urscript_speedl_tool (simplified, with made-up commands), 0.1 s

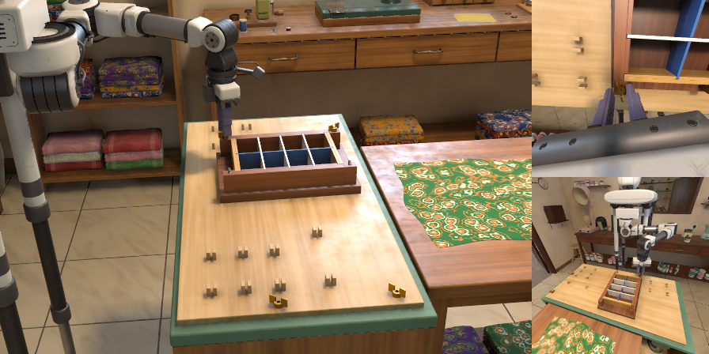R -113 642 1473, 0 100 0, 36 0 -93, 20. Base. Camera 743, -1 46 89, 100 2 0

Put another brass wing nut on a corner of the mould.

speedl(in_tool([-0.002, 0.010, -0.081, 0.00, 0.00, 0.00]), a=5)
rq_move(208)
set_base([0.000, 0.000, 0.00])
